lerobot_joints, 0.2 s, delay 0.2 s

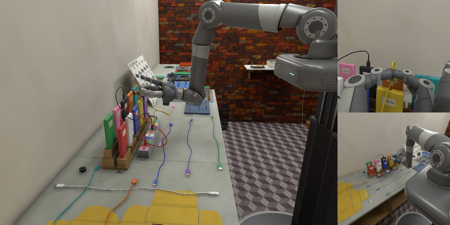R joints 32 77 -7 95 3 -121 141, 712 -264 1013, 98 12 18, 12 -99 2, 0, tips 0 -14 158, 30 126 156, 0 5 161, -30 33 184. Torso joints 910. Base. Camera 582 951 1338, 0 -94 -34, -100 1 -1
{"j1.pos": 31.9, "j2.pos": 77.1, "j3.pos": -6.7, "j4.pos": 94.6, "j5.pos": 3.5, "j6.pos": -121.4, "j7.pos": 141.2, "grip.pos": 0, "thumb_x.pos": 0.0, "thumb_y.pos": -14.4, "thumb_z.pos": 158.2, "index_x.pos": 30.3, "index_y.pos": 126.1, "index_z.pos": 155.7, "middle_x.pos": 0.0, "middle_y.pos": 4.8, "middle_z.pos": 160.6, "ring_x.pos": -30.3, "ring_y.pos": 33.0, "ring_z.pos": 183.7, "t1.pos": 909.9, "forward.pos": 0.0, "left.pos": 0.0, "turn_left.pos": 0.0}

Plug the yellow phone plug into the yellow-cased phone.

{"j1.pos": 31.9, "j2.pos": 77.6, "j3.pos": -6.7, "j4.pos": 94.0, "j5.pos": 2.8, "j6.pos": -121.1, "j7.pos": 141.8, "grip.pos": 0, "thumb_x.pos": 0.0, "thumb_y.pos": -7.0, "thumb_z.pos": 153.6, "index_x.pos": 30.3, "index_y.pos": 126.4, "index_z.pos": 155.5, "middle_x.pos": 0.0, "middle_y.pos": -6.2, "middle_z.pos": 153.3, "ring_x.pos": -30.3, "ring_y.pos": 23.3, "ring_z.pos": 181.8, "t1.pos": 909.8, "forward.pos": 0.0, "left.pos": 0.0, "turn_left.pos": 0.0}
